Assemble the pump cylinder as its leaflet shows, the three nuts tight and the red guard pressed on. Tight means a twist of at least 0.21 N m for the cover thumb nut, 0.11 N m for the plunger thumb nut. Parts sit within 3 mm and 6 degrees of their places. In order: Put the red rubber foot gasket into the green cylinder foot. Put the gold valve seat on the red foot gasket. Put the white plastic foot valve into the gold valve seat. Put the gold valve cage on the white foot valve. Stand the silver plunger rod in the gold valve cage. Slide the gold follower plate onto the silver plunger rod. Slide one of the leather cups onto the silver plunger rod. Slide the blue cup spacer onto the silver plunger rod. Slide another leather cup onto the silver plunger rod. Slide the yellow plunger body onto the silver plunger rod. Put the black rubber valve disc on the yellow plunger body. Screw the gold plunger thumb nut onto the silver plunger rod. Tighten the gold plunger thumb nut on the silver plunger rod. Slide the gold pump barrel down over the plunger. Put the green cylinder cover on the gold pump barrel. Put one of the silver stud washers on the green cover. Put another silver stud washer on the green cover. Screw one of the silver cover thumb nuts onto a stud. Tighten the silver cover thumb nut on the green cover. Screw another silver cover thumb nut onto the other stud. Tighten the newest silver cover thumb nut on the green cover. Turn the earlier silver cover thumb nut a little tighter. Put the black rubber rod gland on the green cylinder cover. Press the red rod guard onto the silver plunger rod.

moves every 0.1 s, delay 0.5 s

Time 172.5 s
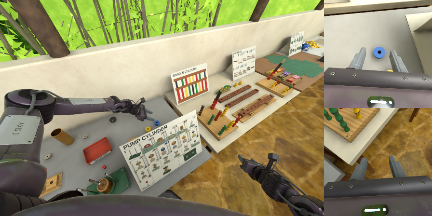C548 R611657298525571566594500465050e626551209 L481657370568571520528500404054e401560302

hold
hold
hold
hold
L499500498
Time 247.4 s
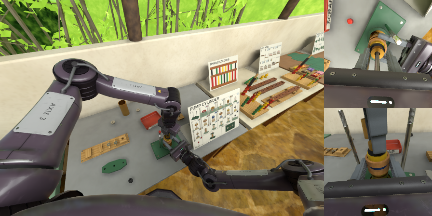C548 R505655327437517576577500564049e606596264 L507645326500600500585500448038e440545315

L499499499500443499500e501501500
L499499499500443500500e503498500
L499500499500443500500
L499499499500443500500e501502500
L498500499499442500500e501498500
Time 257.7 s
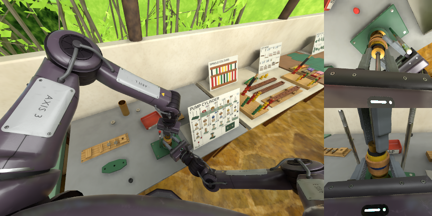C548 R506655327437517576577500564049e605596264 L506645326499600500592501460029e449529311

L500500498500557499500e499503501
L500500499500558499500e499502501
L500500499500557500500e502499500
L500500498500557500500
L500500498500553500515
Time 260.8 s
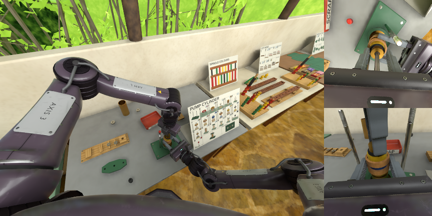C548 R505655327437517576577500564049e605595264 L507645326500600500586500448038e440545315

L499500499500443500500e502498500
L499500499500443499500
L499499499500443499500e501500500
L498500499499443500500e503497500
L499499499500443500500e502499500
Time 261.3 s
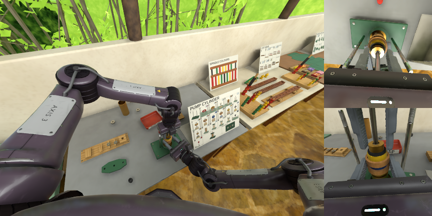C548 R505654327437517576577500564049e606595264 L507645326500600500585500553038e439548315

L499499499500442500500e501501500
L499499499500442500500e501502500
L499499499500443500500
L499500499500447499484e498512500
L499500499500467499500
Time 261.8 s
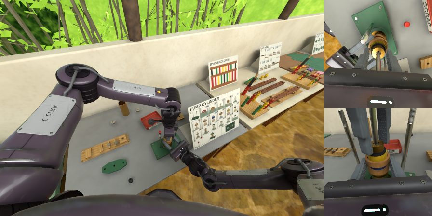C548 R506655327437517576577500564049e605596264 L507646326500600500491500600038e439548315

hold
L499499499500499500500
hold
hold
L500499499500504500500
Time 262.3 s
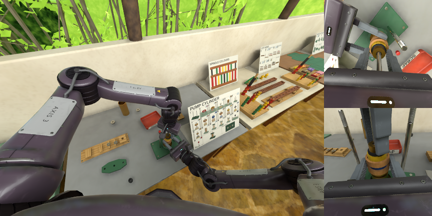C548 R505654327437517576577500564049e606595264 L507645326500600500407500538038e438550315

L500500499500524500492
L500500499500545500500
L500500499500554500500e505487500
L500500499500556500500
L500500499500556500500e508483498
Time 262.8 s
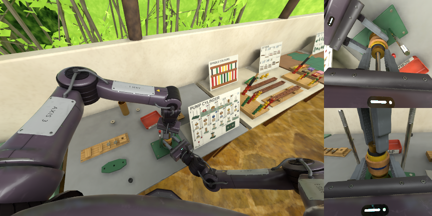C548 R506654327437517576577500564049e606595264 L507644326500600500404500529029e438550315

L500500498500556500500
L500500498500556500500
L500500499500556500500e509483497
L500500498500556500500
L500500498501556499500
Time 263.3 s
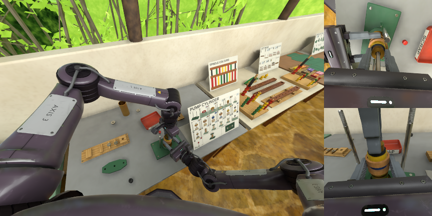C548 R506656327437517576577500564049e605596264 L507647326500600500453500588029e440547315

L500500498500556499500
L500500498500556500500e511484495
L499500499501556500500
L499500499501556500504e507492497
L499500500500556500500e501500500
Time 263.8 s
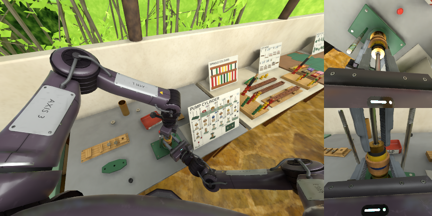C548 R506655327437517576577500564049e606596264 L507646326500600500555500583029e445537313

L500500500500556499500e501501500
L500500500500557499500e501500500
L500500499500557500500e502500500
L500499499500557500500e502498499
L500499498500553500500e500501500
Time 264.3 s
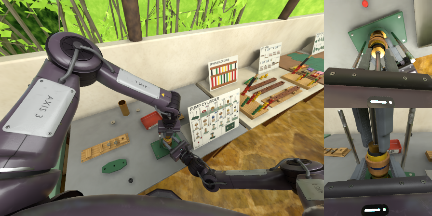C548 R506655327438517576577500563049e605596264 L506646326500600500600500492029e449530311

L499499498499533499500
hold
hold
hold
L499500499500515500500e500502501
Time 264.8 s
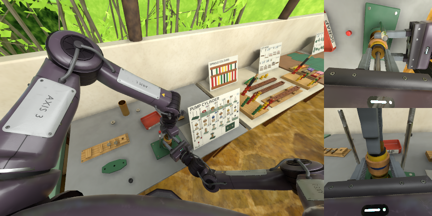C548 R506655327438517576577500563049e605596264 L507646326499600501540501408029e450529310

L499500499500530500500e500502501
L499500499500534500500
L499499498500534500500e500502501
L499499498500535500500
R499500499500499500514 L499499499500532500514e501500500
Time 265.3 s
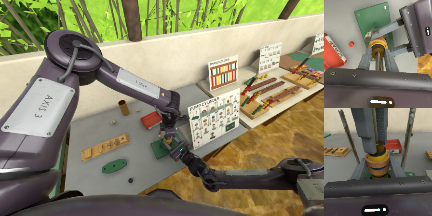C548 R505655327437517576577500564049e605595264 L507646326500600500513500401029e449529310

R499500499500500500512 L499500499501519500509
L499500499500507500500
hold
L499499500
hold
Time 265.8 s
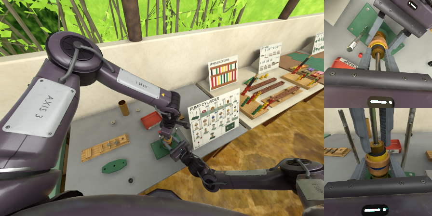C548 R505655327437517576577500564049e605596264 L507646326500600500453500412029e450529310

hold
R499499499
hold
hold
R503498494 L499492499
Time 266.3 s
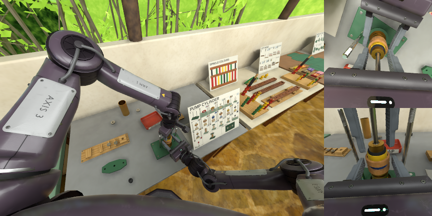C548 R505655327437517576577500564061e605596264 L507646326500600500438500421038e450529310

R508497489 L499484499
R512497483 L499477499
R515497480 L498473498
R516496479 L499472499500499499500
R515496480 L497474500499497499500
R513496486 L490476505498490498500
R512495493500502500500 L482477512498483496500
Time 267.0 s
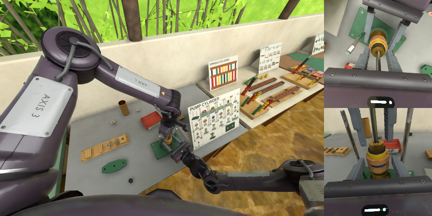C548 R507655325437517576577500564061e607595262 L507643326500600500438500421038e449527309

R516491502500505500500 L473476519497477494500
R523486509500507499500 L466475524497472493534
R531480514501510500500 L462478528498470492500
R538476517501513500500 L460482530498471492500
R541474519500514500500e513479488 L459489531499472492500
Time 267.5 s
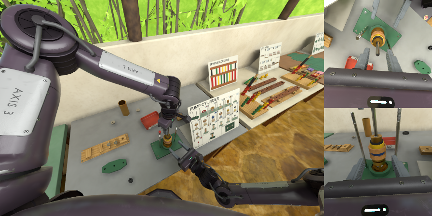C548 R516653315437517576577500564061e613591256 L505628327502600499444500417038e442519307

R542474520500513500500e512478489 L459495532501472492500
R543474521500513500500 L458502534502473493500e466522491
R542474521500514500500 L458508534502474493500e470525492
R542473520501514500500 L459514533502475493500
R542473520501513500500 L460517532503476494500
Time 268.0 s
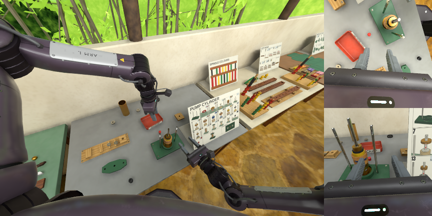C548 R532644320451517585587500550061e620584249 L487616341517599499493500400038e417520302

R543474520500513500500 L461520532504476495500
R542474519500513500500 L462522532505476495500e487525497
R542474519500512500500 L461522532505478496500e489526498
R543473519500512500500 L461522532505479496500e494522500
R543472518500513500500 L461521533505479496500e499516502
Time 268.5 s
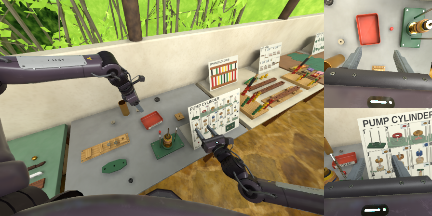C548 R556630332474517595597500526061e626572241 L464619360528595513544499410072e398530296

R542472518500512500500 L461519533505480497500e502514504
R542473518500512500500 L464515530505483498500
R542473518500512500500 L470511526504486499500
R541473518500511500500 L478507519503490499500
R541473518500511500500 L486503512503494499500
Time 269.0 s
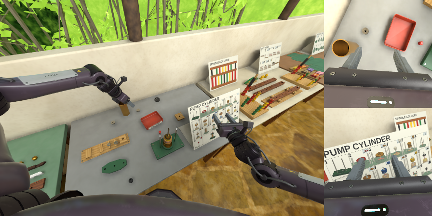C548 R580616344498518598600500502061e629563232 L442631379526591532578500438072e390543293

R536476515500510500500 L493500504502497500500
R530479512500508499500
R521485509500506500500 L500499499
R513490506500504500500
R506495502
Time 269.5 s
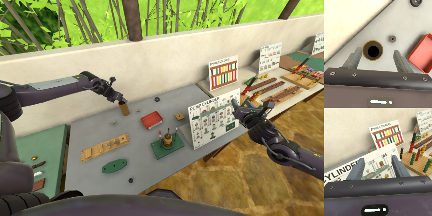C548 R604600355520518596598500479061e629558227 L424639395518587545593499464072e392549295

hold
R500499498
hold
hold
hold
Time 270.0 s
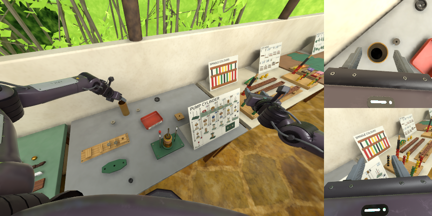C548 R618591362534518593594500466061e629557228 L422640396517586547594500467072e392550295

L501499499
hold
hold
hold
L500505501
L501511504
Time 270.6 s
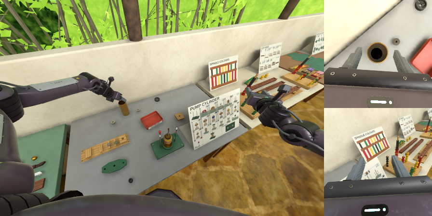C548 R619590362534518592594500466061e629557228 L422640396517586547594500467072e392550295

L502515504
L501516503
L499515500500499500500
L500511498
L500506498
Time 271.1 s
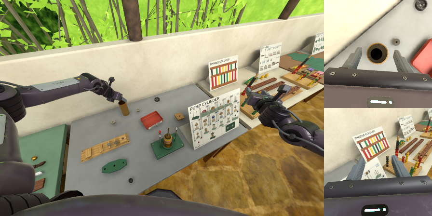C548 R619590362534518592594500466061e629557228 L422641397517587547594500467072e392550296

hold
hold
hold
L499499499500500500475
hold
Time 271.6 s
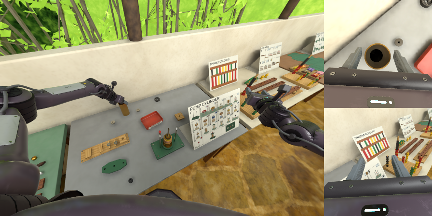C548 R619590362534518592594500466061e629557228 L423649398517587547594500467072e395555298

hold
hold
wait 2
L500496498
L500490498
L503481497501502500500
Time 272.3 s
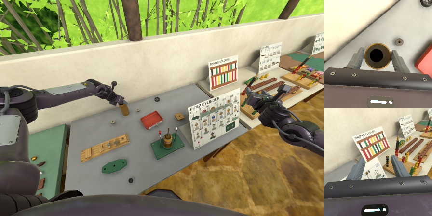C548 R619590362534518592594500466061e629557228 L423650398517587547594500467057e395555299

L510475493501504500500
L517468487500506500500
L523463481500507500500
L529462478501508500500
L531463476500509500500
L532463474500509499500e496484493
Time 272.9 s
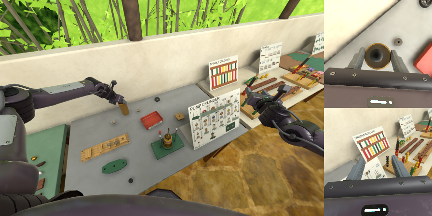C548 R619590362534518592594500466061e629557227 L423646397517587547594500466057e394553297

L534465473500508499500e497485494
L534468472500508500500e499487496
L535469471501508500500e501487497
L536470470500508499500
L536471469500508499500
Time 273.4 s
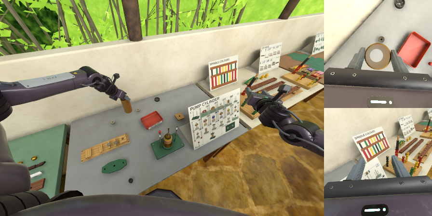C548 R619590362534518592594500466061e629557228 L436628388523587544588500453057e389545292

L536474469500507500500
L537476468500507500500
L538477468500507500500
L537479467500507500500
L538481466501507499500
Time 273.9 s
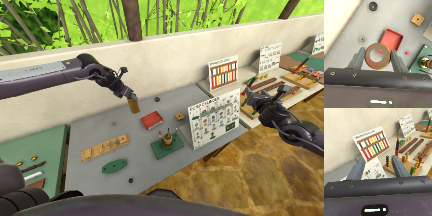C548 R619591362534518592594500466061e629557228 L456611373530587540580500440057e387537288

L538483465500507499500e515486508
L537485465500506500500e518484509
R499499499 L537487465500506500500e520486511
L537490465500506500500e521488512
L535493467500505499500e522489511
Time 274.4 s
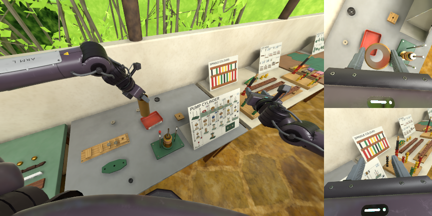C548 R619591362534518592594500466061e629557228 L476599355534587536572500430057e390532289

L529497472500504499500
L521501478501504500500
L512508486
L503515493
L499521498
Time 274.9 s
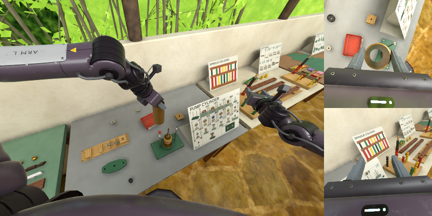C548 R619591362534518592594500466061e629557229 L498592337539587531563500422057e399524294

L498526499
L498527499
L498528498e503512507
L499523498e503510506
L499518498e502508505
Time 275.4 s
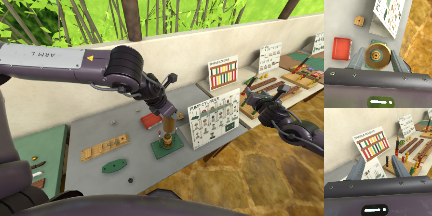C548 R619591362534518592594500466061e629557229 L508596327540587530559501419057e407523299

L498511499
hold
hold
hold
hold
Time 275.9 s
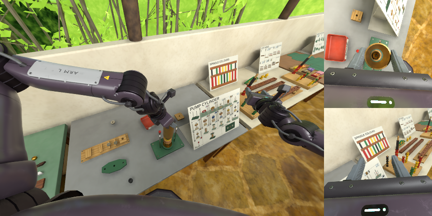C548 R619591362534518592594500466061e629557228 L508611327540586530559501419057e409530303

hold
L498498498
hold
L498498499
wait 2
L498504499
L498510499
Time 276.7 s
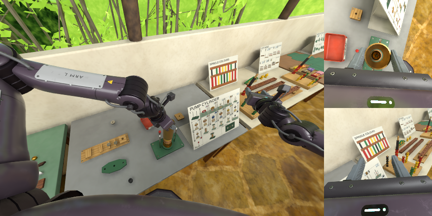C548 R619591362534518592594500466061e629557228 L508615327540587530559500419057e409531304

L498512499
L499510499
L499509498
L498509498
L498512498
L499514498
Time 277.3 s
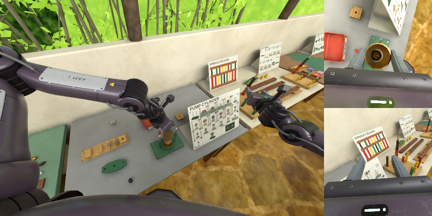C548 R619591362534518592594500466061e629557228 L508618327540587530559501419057e409533304

L499515499
L499515499
L499515498
L499515498
L499515499e504507503
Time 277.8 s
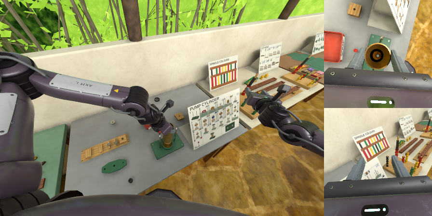C548 R619591362534518592594500466061e629557228 L508626327540587530559501419057e410537306

L499514499e504507503
L499511499e502507502
L499508499e503505502
L499506499
L499506498500500499515
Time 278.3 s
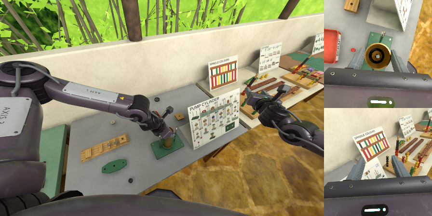C548 R619591362534518592594500466061e629557228 L508635327540587530559501419057e411543308

L499504499500500499508
L499500499
hold
hold
hold
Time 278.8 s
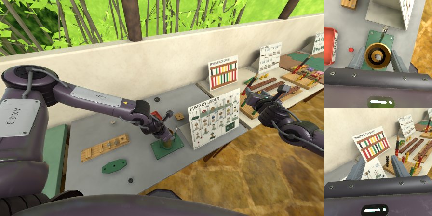C548 R619591362534518592594500466061e629557228 L508642327540587529559500419057e413546309

hold
hold
L499493499
L499485499
L498479498
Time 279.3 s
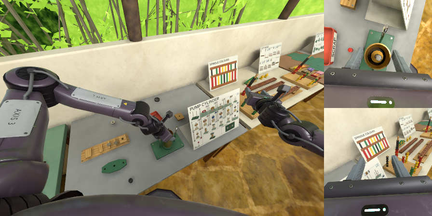C548 R619591362534518592594500466061e629557229 L508642327541586529558500419065e413547309

L498476498
L493480496500501500500
L486489493500502500500
L478501489500503500500
L470511486500504500500e474504485
L463519484500505500500
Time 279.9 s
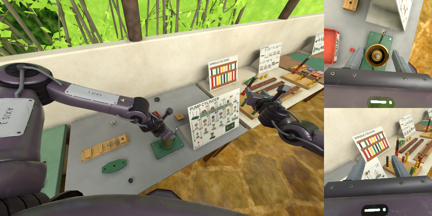C548 R619591362534518592594500466061e629557229 L508635327541586530558500419065e411544308

L459523483500505500507
L458526483500505500500e457528464
L458527484500505500500e458533459
L457527485500505500500e464525455
L456526486500505500500e470516454
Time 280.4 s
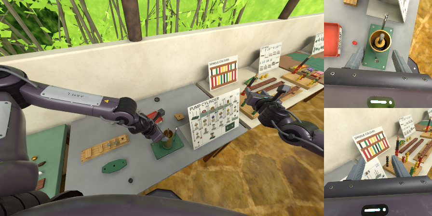C548 R619591362534518592594500466061e629557229 L497635322542586527554500416065e401542302

L455525487500504500500e477512454
L455523487500505500500e481509454
L453519486500505500500e485502456
L452514484500505500500
L453509481500504500500
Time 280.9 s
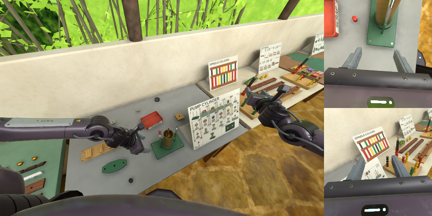C548 R619591362534518593594500466061e629557229 L474650314545586523545500411072e379555281

L455506477500504501500
L460503477500504501500
L468500479500503500500
L477500483500502500500e501498475
L486500489500502500500
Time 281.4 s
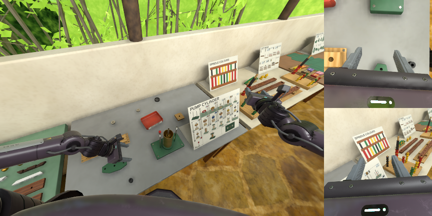C548 R619591362534518592594500466061e629557229 L448660306547586519537500407072e369558255

L493499494
hold
hold
L500500499
hold
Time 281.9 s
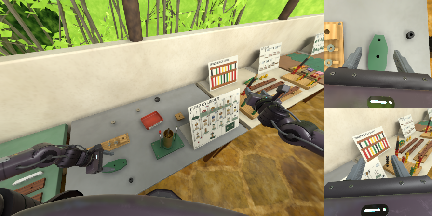C548 R619591363534518592594500466061e630557230 L430661296547587516532500405072e368554234

hold
L500500499
L501500499
hold
L500500499
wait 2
L501505499
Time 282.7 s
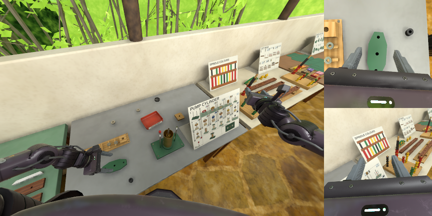C548 R619591363534518592594500466061e629557229 L429661295548587516531500405072e368554232

L501511499
L502518500
L503523501e498502527
L502521501e499503527
L501517499500499500500
L500514499
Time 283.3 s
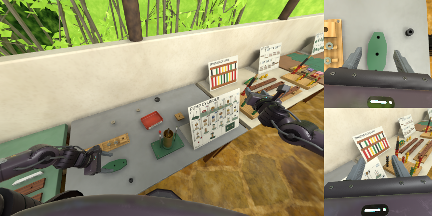C548 R619591363534518592594500466061e629557230 L430663295548587516531500405072e368554233

L500511498
hold
L500501499
hold
hold
